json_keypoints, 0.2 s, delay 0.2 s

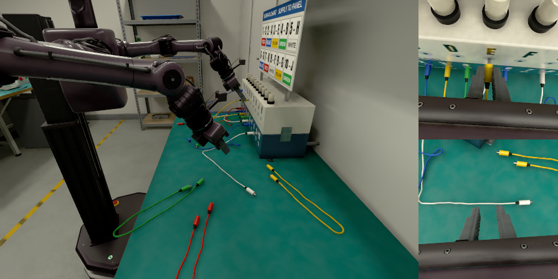R 402 -417 139, 54 18 -82, 31 -95 -1, 24. L 669 -51 171, 54 -19 -82, -33 -94 0, 11. Base. Camera 189 -916 449, 29 84 -46, 94 -34 -2
{"right": {"points": [336.8, -439.1, 237.6, 395.3, -396.2, 139.4, 409.0, -438.5, 139.2]}, "left": {"points": [603.9, -27.8, 269.2, 663.9, -65.7, 171.1, 674.3, -36.0, 171.1]}, "base": [0.0, 0.0, 0.000]}

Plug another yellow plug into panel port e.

{"right": {"points": [336.3, -438.9, 237.9, 394.8, -396.0, 139.8, 408.5, -438.3, 139.5]}, "left": {"points": [616.2, -32.8, 270.4, 678.2, -65.4, 172.4, 684.8, -46.5, 172.4]}, "base": [-0.2, 0.1, 0.001]}
